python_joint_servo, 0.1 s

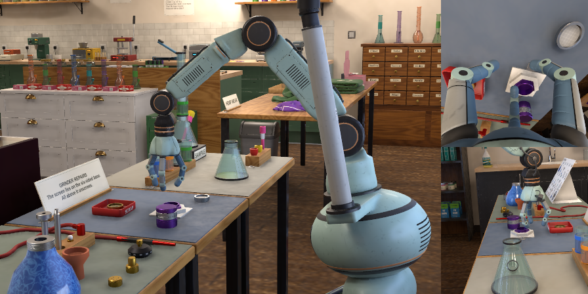R joints -23 23 96 -5 49 -150, 454 203 70, 1 1 -100, -100 5 -1, 60, tips 0 -38 147, 33 19 147, -33 19 146. Torso joints 144. Base. Camera -682 1743 539, 51 -84 -18, -86 -52 -1
arm.servo_j([-0.409, 0.407, 1.682, -0.091, 0.858, -2.626])
arm.gripper.move(0.060)
arm.move_thumb(0.000, -0.038, 0.147)
arm.move_index(0.033, 0.019, 0.147)
arm.move_middle(-0.033, 0.019, 0.146)
torso.move(0.144)
base.move(0.000, 0.000, 0.000)

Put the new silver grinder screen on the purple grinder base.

arm.servo_j([-0.349, 0.310, 1.854, -0.085, 0.788, -2.684])
arm.gripper.move(0.059)
